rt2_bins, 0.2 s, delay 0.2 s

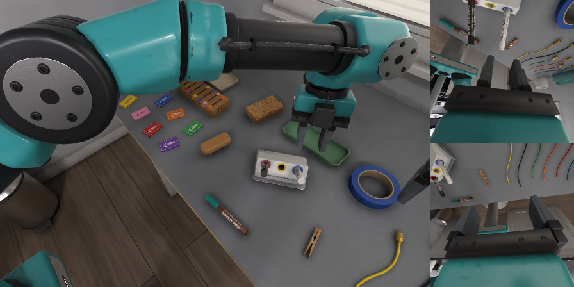R 656 -278 298, 0 0 -100, 0 -100 0, 94. L 708 -66 208, -26 -17 -95, 54 -84 0, 32. Camera 389 -175 600, 36 49 -79, 74 -67 -7

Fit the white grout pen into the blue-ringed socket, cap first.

0 128 128 128 128 128 128 0 128 128 128 128 128 128 169
